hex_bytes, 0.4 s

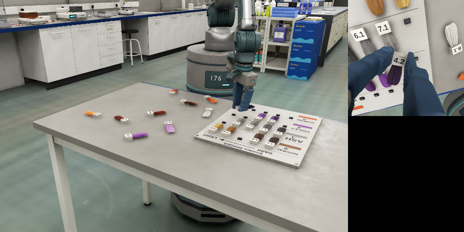R 246 410 1067, -5 100 7, -43 -9 90, 25. Base. Camera 478, 0 39 92, 100 0 0

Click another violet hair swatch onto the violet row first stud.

50547B7AA7FE85A45BFFF800800800
